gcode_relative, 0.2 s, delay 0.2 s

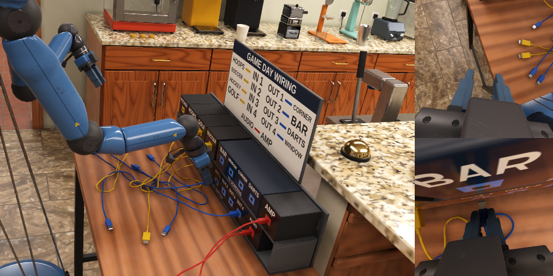R 651 -129 864, 44 0 -90, 0 -100 0, 14. L 383 439 992, 52 -29 -81, -46 -89 2, 34. Base. Camera 81 -1300 1662, 38 81 -44, 92 -36 14

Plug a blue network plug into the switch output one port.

T1 G91 G1 X4.6 Y-0.8 Z0.0 A0.0 B0.0 C0.0 S0.0
